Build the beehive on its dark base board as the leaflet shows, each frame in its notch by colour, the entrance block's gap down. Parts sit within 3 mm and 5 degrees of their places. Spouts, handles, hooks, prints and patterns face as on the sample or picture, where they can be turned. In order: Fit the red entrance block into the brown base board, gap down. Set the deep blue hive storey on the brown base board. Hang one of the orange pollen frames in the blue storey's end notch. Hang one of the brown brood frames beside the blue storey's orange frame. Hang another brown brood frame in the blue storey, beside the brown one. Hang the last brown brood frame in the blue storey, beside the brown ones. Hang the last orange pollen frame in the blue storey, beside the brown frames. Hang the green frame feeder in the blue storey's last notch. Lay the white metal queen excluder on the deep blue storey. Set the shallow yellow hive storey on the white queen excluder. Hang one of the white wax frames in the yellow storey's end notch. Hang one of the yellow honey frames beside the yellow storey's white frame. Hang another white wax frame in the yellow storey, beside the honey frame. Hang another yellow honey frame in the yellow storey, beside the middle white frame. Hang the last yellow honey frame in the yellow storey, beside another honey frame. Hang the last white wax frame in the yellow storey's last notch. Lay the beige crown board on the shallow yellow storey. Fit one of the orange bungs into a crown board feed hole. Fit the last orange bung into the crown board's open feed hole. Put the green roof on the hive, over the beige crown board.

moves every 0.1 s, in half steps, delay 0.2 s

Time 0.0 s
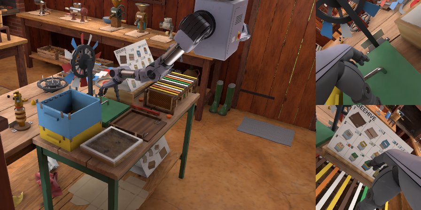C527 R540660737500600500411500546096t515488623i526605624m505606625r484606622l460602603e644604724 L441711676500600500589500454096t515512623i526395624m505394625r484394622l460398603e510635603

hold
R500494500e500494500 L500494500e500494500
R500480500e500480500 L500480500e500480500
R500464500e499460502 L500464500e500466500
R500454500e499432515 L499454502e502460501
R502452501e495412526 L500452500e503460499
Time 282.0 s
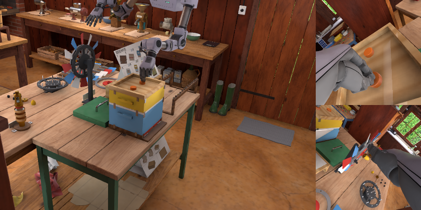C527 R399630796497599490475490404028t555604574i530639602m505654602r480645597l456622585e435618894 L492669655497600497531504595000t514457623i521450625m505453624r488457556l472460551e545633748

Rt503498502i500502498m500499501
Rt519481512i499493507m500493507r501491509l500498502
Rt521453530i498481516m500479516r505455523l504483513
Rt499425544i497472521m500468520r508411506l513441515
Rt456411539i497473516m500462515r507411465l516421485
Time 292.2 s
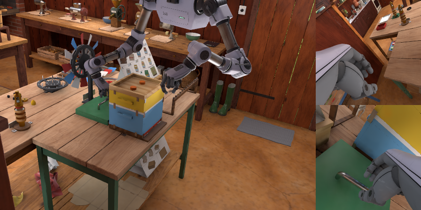C527 R430716680493600503589508455030t515524625i522569625m505569626r489540566l473538560e472637728 L526640558490599497594510532025t515473624i522433625m505434625r489460566l473462560e616624608

hold
R502500501
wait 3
R499516502
R499530502
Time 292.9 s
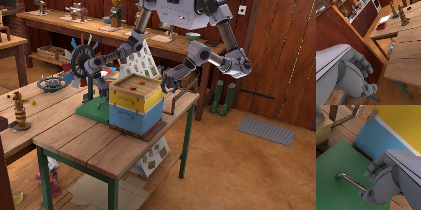C527 R430716680493600503589508455030t515524625i522569625m505569626r489540566l473538560e472637728 L526640558490599497594510532025t515473624i522433625m505434625r489460566l473462560e616624608

R500538500
R500540500
R500534500
R500524500t500503500i500499501m500497500
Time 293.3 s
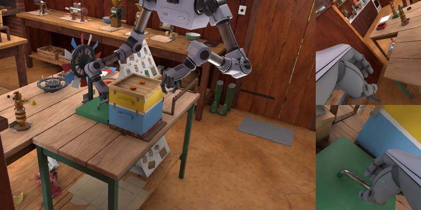C527 R430722681493600503589508455030t515524625i522569625m505569626r489540566l473538560e471637725 L526640558490599497594510532025t515473624i522433625m505434625r489460566l473462560e616624608

R500514500t500506500i500496501m500494500
R500506500t500506500i500495500
R500500500t500505500i499493500m500494500
Rt500505500i499493500m500494500
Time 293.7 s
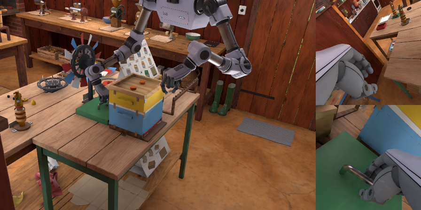C527 R430727681493600503589508455023t515528625i522567626m505565626r489540566l473538560e470637721 L526640558490599497594510532025t515473624i522433625m505434625r489460566l473462560e616624608

Rt500505500i499493500m500494500
Rt500505499i499492499m500494499
Rt500505499i499493499m500494499
Rt500505500i499494500m500494500
